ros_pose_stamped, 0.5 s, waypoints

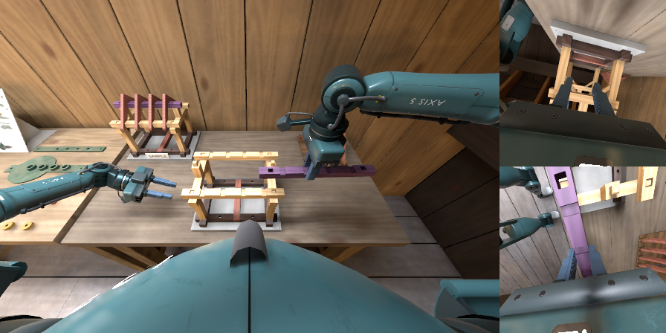R 389 -155 290, 0 -1 -100, 100 2 0, 24. L 434 275 132, 0 -91 -41, 100 0 0, 38. Base. Head 0 48. Camera 108 0 618, 67 0 -74, 0 -100 0
right_pose: {position: {x: 0.3887, y: -0.1549, z: 0.2895}, orientation: {x: 0.699, y: 0.715, z: -0.002, w: 0.004}}
right_gripper: {position: 0.0236}
left_pose: {position: {x: 0.4336, y: 0.2750, z: 0.1320}, orientation: {x: 0.593, y: 0.593, z: -0.385, w: 0.385}}
left_gripper: {position: 0.0379}
base: {forward: 0.0000, left: 0.0000, turn_left: 0.000}
head: {pan: -0.001, tilt: 0.839}

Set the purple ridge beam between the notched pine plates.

right_pose: {position: {x: 0.4386, y: 0.0044, z: 0.3230}, orientation: {x: 0.702, y: 0.712, z: 0.001, w: 0.007}}
right_gripper: {position: 0.0001}
left_pose: {position: {x: 0.4337, y: 0.2751, z: 0.1321}, orientation: {x: 0.593, y: 0.593, z: -0.385, w: 0.385}}
base: {forward: 0.0001, left: -0.0001, turn_left: 0.000}
